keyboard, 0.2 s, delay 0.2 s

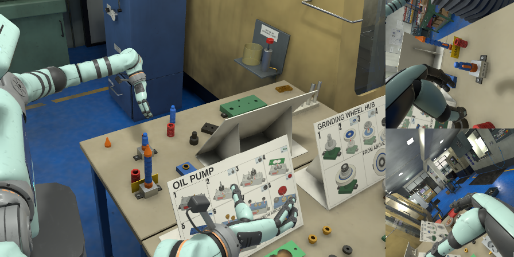R 147 461 448, 23 7 97, 97 7 -24, 81, tips 13 -10 103, 18 89 104, 3 90 105. L -123 787 1183, 40 91 5, -16 1 99, 41, tips 13 -12 104, 20 -66 105, 5 -66 105. Base. Camera 1788, 3 59 81, 100 -6 0

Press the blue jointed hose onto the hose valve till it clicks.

L> d21 f7 w31 q14 x1
